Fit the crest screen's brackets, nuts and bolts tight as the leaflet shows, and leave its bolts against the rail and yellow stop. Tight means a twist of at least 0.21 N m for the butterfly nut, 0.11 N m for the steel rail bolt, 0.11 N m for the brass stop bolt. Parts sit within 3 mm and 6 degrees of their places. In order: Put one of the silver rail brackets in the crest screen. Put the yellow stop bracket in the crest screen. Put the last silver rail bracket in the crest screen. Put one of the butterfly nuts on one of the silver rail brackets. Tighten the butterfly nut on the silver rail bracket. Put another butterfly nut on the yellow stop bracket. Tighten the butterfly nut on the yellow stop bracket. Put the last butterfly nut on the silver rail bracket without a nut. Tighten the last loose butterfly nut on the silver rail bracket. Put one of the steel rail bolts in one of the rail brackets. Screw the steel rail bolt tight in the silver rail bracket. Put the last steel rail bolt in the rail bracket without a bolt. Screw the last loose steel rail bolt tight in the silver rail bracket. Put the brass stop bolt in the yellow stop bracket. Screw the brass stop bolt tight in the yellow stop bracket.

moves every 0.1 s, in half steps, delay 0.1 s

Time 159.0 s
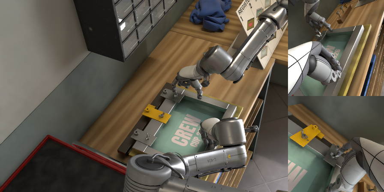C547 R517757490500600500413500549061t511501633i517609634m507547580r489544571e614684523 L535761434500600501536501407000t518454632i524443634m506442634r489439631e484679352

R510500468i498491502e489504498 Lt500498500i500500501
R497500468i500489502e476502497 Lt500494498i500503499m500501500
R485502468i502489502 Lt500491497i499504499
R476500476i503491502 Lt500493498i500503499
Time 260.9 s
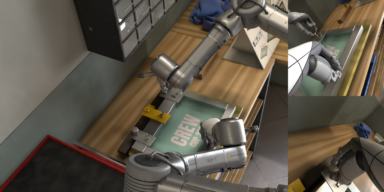C547 R493755500499600499520501598016t516533634i525566635m506564634r489547560e570675505 L535761434500600501536501407000t518455633i524443634m506441634r489439631e484678353

R499498499501560496500t500517495m501498500
Rt500516495 Lm500499501
Rt500516495m500497499 Lt499502501
Rt500516495
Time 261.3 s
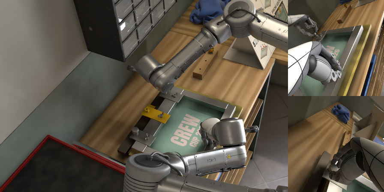C547 R493755500500600501554500584016t516533634i525567635m506565634r489547560e562678497 L535761434500600501536501407000t518455633i524443634m506441634r489439631e484678353

Rt500511497i499495498m500498499
R499498501500494500500t500503500i500499500m500499500 Lt499503501
R499498501500480500500t500499500i500501500m501500500
R499498501499448499500m501501500
R500500500499418499500t500500499i500501500m500501500e545480537 Lt499504501
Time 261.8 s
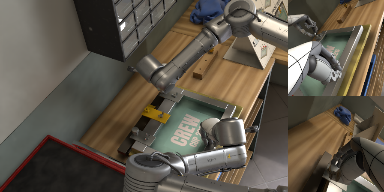C547 R493755500499600501548499588019t515531635i525567635m506566635r489547560e563678498 L535761434500600501536501407000t518455633i524443634m506441634r489439631e484678353

R503500500499406499500t500500499i500502500 Li501497501
R504500498499402499500t500498500i500504500m500503500
R503500500497402500500t500498500i500503500e572484546
R503502500499402501500t500498500 Lt499502501i500498501
